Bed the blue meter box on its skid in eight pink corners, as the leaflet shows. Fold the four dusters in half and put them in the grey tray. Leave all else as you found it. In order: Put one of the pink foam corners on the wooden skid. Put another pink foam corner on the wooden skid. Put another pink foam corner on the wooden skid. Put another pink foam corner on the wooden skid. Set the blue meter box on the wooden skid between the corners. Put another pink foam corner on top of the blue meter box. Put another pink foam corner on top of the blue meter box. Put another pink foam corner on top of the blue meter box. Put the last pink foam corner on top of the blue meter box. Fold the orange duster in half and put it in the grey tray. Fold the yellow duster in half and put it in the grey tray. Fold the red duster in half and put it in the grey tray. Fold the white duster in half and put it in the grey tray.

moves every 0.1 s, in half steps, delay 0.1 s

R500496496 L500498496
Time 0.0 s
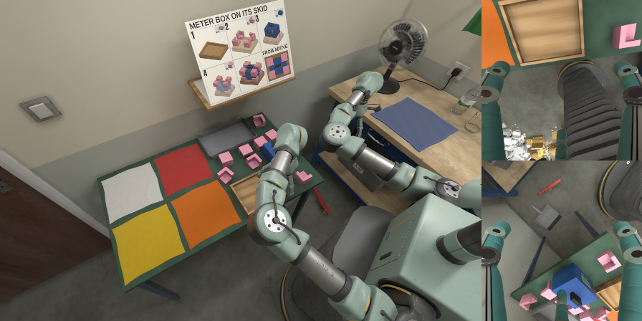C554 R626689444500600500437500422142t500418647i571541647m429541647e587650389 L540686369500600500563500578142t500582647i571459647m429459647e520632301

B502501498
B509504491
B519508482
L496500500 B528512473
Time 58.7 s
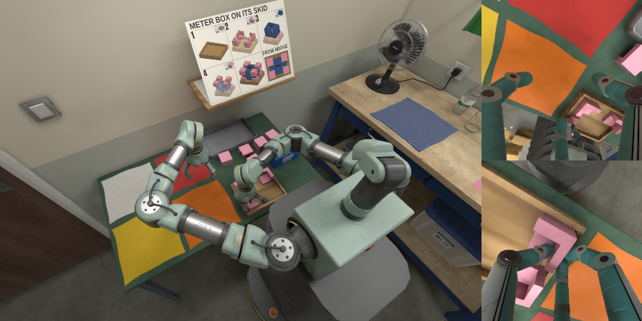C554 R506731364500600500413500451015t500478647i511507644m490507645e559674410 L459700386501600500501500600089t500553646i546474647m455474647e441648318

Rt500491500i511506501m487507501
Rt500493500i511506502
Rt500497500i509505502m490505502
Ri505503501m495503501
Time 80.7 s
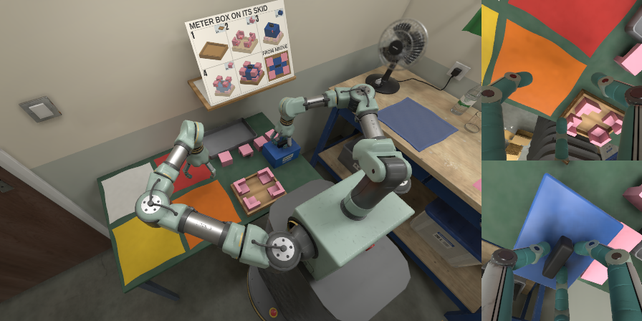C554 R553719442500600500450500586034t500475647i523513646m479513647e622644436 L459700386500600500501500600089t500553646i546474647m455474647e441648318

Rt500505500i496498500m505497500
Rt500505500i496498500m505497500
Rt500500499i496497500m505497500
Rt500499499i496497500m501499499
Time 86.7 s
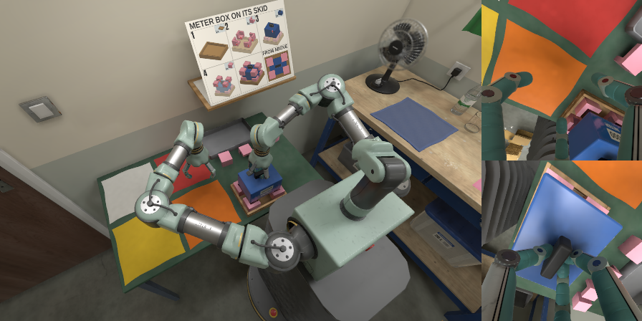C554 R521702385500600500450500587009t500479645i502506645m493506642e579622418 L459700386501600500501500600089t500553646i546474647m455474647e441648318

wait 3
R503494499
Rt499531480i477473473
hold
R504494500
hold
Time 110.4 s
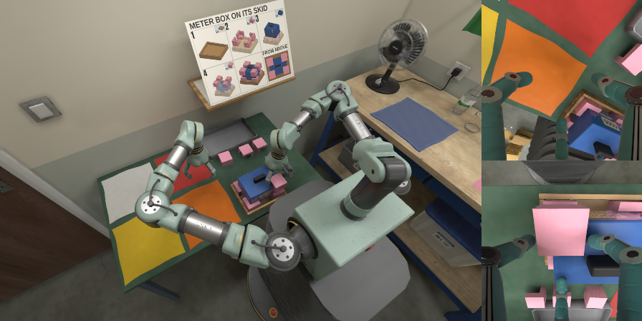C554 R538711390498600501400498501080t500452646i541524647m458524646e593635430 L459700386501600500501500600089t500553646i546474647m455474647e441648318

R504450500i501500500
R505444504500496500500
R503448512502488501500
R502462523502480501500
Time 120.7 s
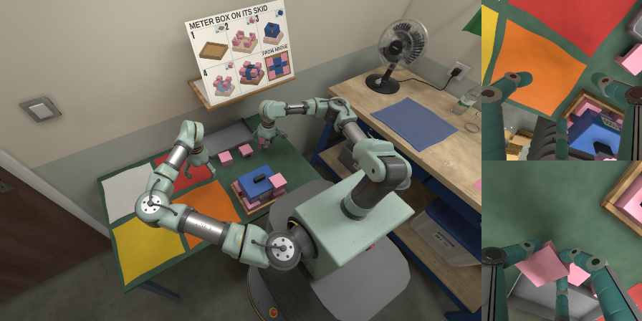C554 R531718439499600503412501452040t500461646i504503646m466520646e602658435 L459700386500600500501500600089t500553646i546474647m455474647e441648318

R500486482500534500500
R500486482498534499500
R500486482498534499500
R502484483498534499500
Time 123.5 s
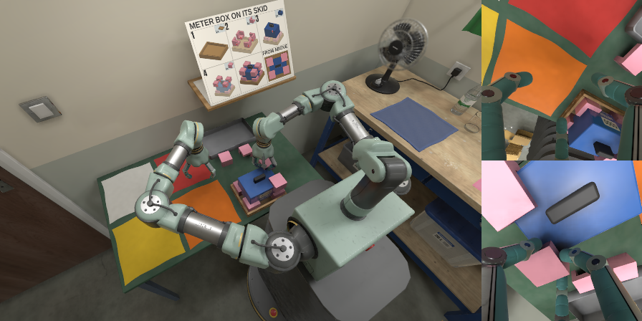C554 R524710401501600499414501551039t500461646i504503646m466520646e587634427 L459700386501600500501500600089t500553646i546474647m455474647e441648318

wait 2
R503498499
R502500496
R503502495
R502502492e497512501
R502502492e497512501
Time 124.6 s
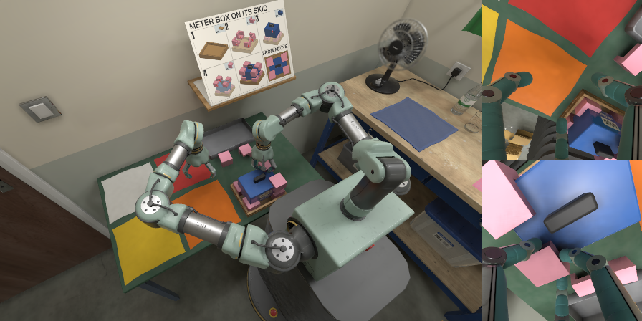C554 R524711399501600499414501551039t500461646i504503646m466520646e586636427 L459700386501600500501500600089t500553646i546474647m455474647e441648318

hold
R502502496
Rt500503500i497498499m505497500
hold
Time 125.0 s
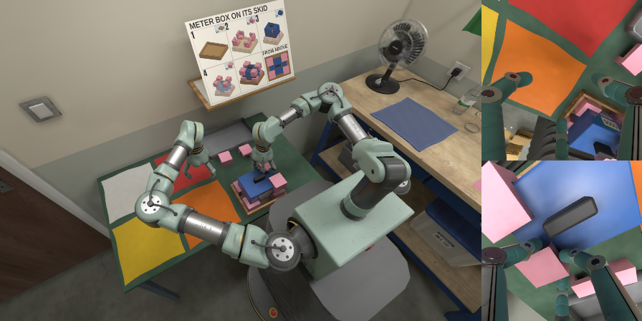C554 R524712398501600500414501551039t500462646i504503645m466521646e585636427 L459700386501600500501500600089t500553646i546474647m455474647e441648318

Rm505497499
Ri497498498
hold
Rt500501500i498499499m502499500
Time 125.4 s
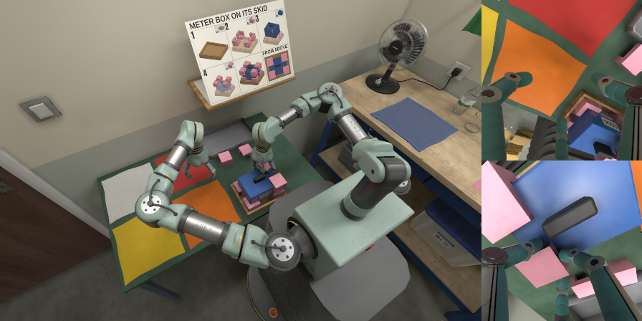C554 R524712398501600500414501551038t500462646i503502646m467520646e585636427 L459700386501600500501500600089t500553646i546474647m455474647e441648318

Rt500499500i500500501m500500501
Rt500498500i502501500m498501500
Rt500497500i503501500m497501500
Rt500496500i504502500m497502500
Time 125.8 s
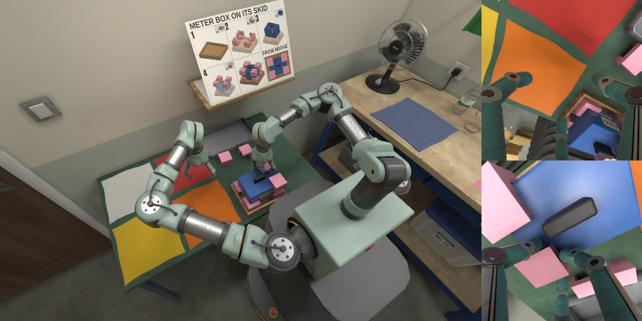C554 R524712398501600500414501551041t500460646i504503646m465522646e585636427 L459700386501600500501500600089t500553646i546474647m455474647e441648318

Rt500492500i511506500m493503500
Rt500486500i524514500m488506500
Rt500491500i529517500m491504500
Rt500497500i526515501m496502500
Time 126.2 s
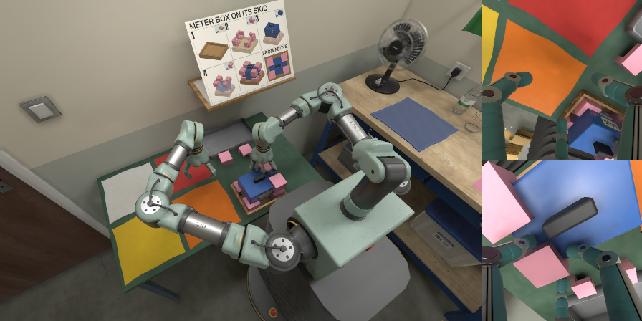C554 R524712398501600500414501551071t500448646i524514646m455526647e585636427 L459700386501600500501500600089t500553646i546474647m455474647e441648318

Rt500503500i518510500m502499500
Rt500505500i513507500m504497500
Ri509505500m504497500
Ri503502500m503498500
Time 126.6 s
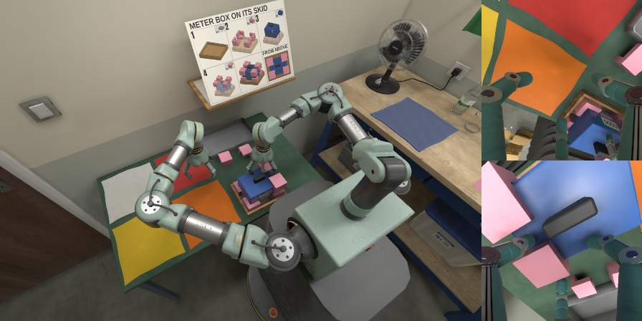C554 R524712398501600500414501551081t500452646i543525646m458524647e585636427 L459700386501600500501500600089t500553646i546474647m455474647e441648318

hold
Ri499499500
Ri498499500
R503490499
R503480499i498499500
R503464499
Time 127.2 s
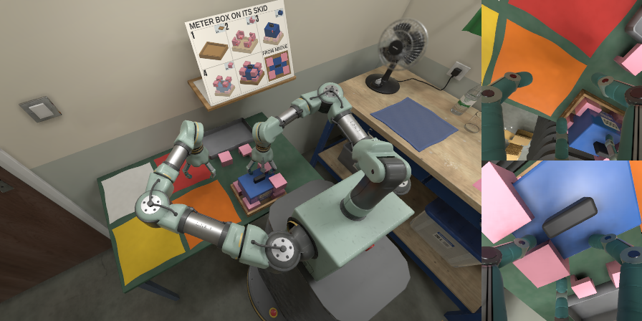C554 R524711398501600500414501551079t500453646i542524646m459524647e585635427 L459700386501600500501500600089t500553646i546474647m455474647e441648318

R503448499i499499500
R504440500500498500500
R505438503500492500500
R510452507500484500500
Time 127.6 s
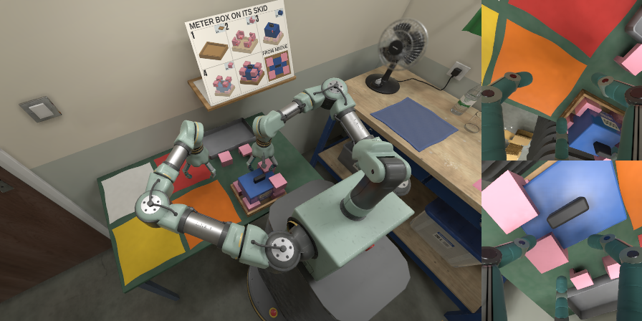C554 R524702398501600500413501550078t500453646i541524646m459524647e587629425 L459700386501600500501500600089t500553646i546474647m455474647e441648318

R512470512500472500500
R514488516500464500500i499500500
R515494519500460500500
R516496517500460500500
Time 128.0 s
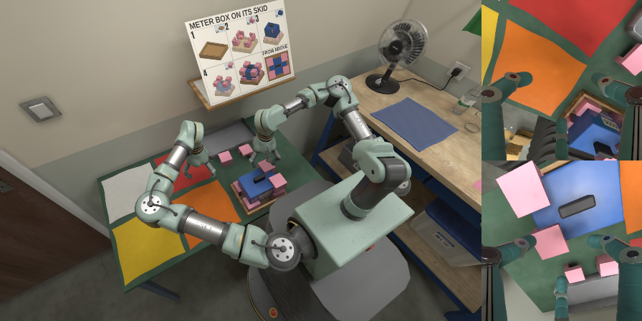C554 R526698401501600500405501532078t500453646i541524646m459524647e590629427 L459700386501600500501500600089t500553646i546474647m455474647e441648318

R516496517500460500500
R517496515500460500500t500501500m501499500e516534517
R516496517500460500500e517530515
R516496517500460500500e518526513
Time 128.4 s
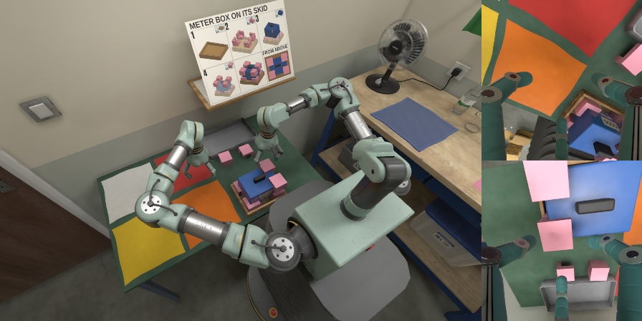C554 R528697404501600500400501507077t500454646i541524646m459523647e593633429 L459700386501600500501500600089t500553646i546474647m455474647e441648318

R515496519500460500500e514526511
R516496517500458500500i499499500m501500500e513526511
R516494517500460500500
R516496517500460500500
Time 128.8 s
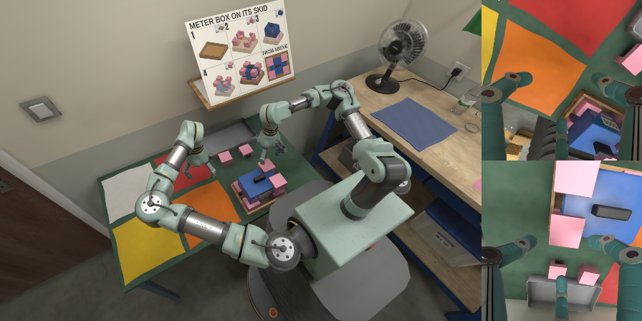C554 R531697408501600500402501481076t500454646i540523646m460523647e596637431 L459700386501600500501500600089t500553646i546474647m455474647e441648318

R516496517500460500500
R516496517500460500500t500501500
R516496517500460500500
R516494517499460502500
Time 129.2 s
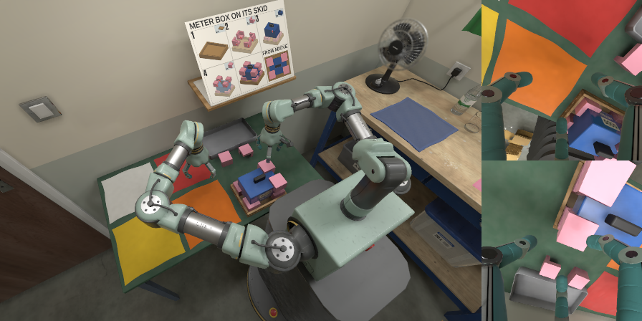C554 R533697411501600500410501457076t500454646i540523646m460523647e599640433 L459700386501600500501500600089t500553646i546474647m455474647e441648318

R516496517500460500500
R516496517500460500500i499500500
R516496517502460501500
R516496517502458501500
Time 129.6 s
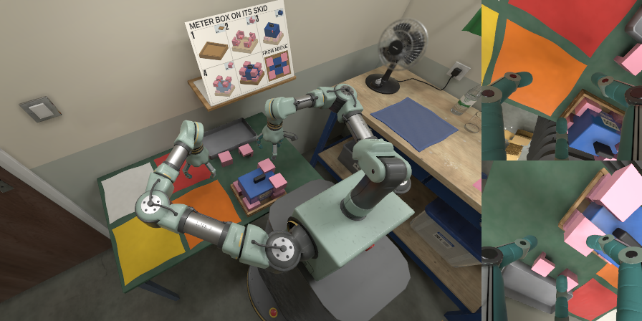C554 R535696414501600500424500436075t500455646i539523647m460523647e602643434 L459700386501600500501500600089t500553646i546474647m455474647e441648318

R516496517500460500500
R516496517500460500500t500502500i497498500m503498500
R514494516500460500500t500505499i494496499m506496499e511526505
R514496516500460500500t500501500i500499500m501499500e511528505
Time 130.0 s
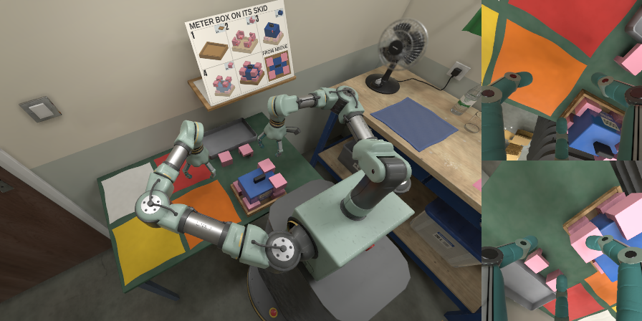C554 R538696417500600500443500418070t500457646i537522646m463522647e605646435 L459700386501600500501500600089t500553646i546474647m455474647e441648318

R516496517500460500500i502501500m499501500e509528504
R516496517500460500500i503502501
R516496517500460500500i501501500m499501500
R514494516500460500500
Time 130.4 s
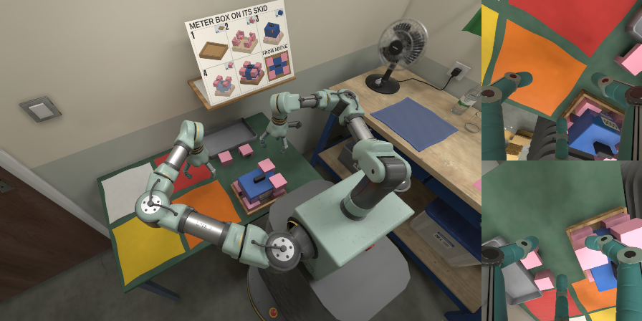C554 R540696421500600500465500406072t500456646i539522647m462522647e607650436 L459700386501600500501500600089t500553646i546474647m455474647e441648318

R516496517500460500500
R516496517500460500500
R516496517500460500500
R514496516500460500500
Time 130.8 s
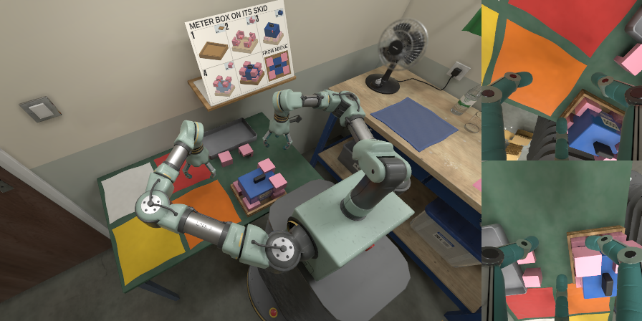C554 R543695424501600500490500401072t500456646i538522646m462522647e610653436 L459700386500600500501500600089t500553646i546474647m455474647e441648318

R514496516500460500500
R516496517499460502500i499500500
R515494519501458503500
R516496517500460500500e513510502
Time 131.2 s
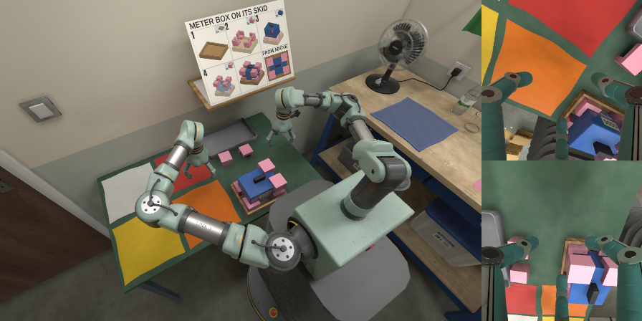C554 R545695427500600500516500401072t500456646i538522646m462522647e612656437 L459700386500600500501500600089t500553646i546474647m455474647e441648318

R514496516500462500500e511502501
R514496513500466500500e511494501
R512496512500470500500e511500501
R511494510502474501500t500501500i500499500m501499500e506504501
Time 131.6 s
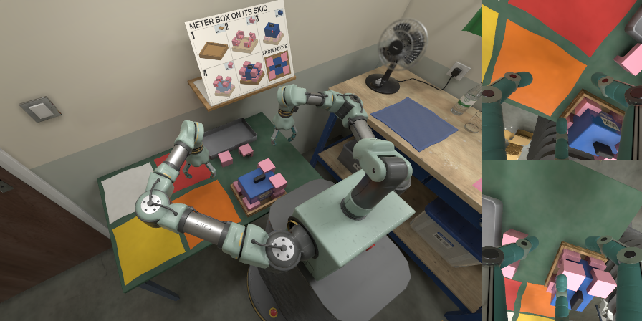C554 R547695430500600499537499407072t500456646i538522646m462522647e614655437 L459700386500600500501500600089t500553646i546474647m455474647e441648318

R509496509502478501500e504506500
R508496506500482500500
R507498504500488500500
R504496502500492500500
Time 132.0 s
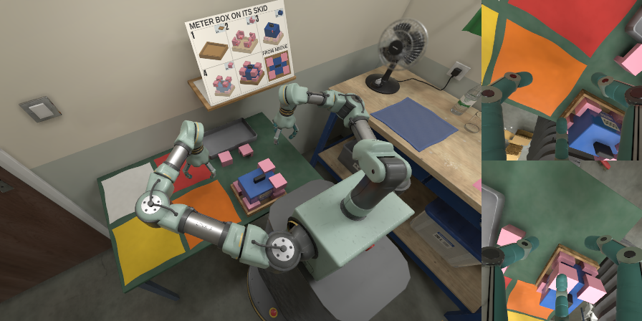C554 R548695432500600500548500412070t500457646i538521646m463521647e616655437 L459700386500600500501500600089t500553646i546474647m455474647e441648318

hold
hold
hold
L506502505500504500500
L514508513502508501500
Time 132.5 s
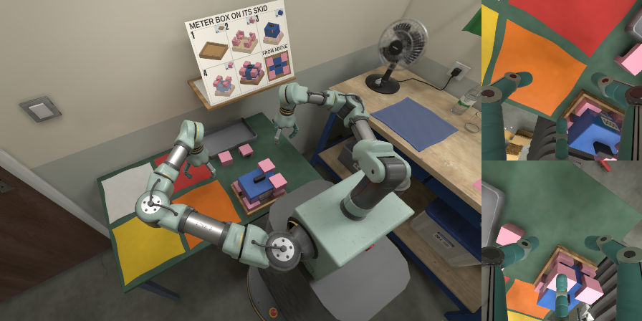C554 R548695432500600500550500413070t500457646i538521646m463521647e616655437 L459700386500600500501500600089t500553646i546474647m455474647e441648318

L522516524503514504500
L528522534503518504500t500499500i499500500
L535528542505524504500
L542534552505526504500m501501500
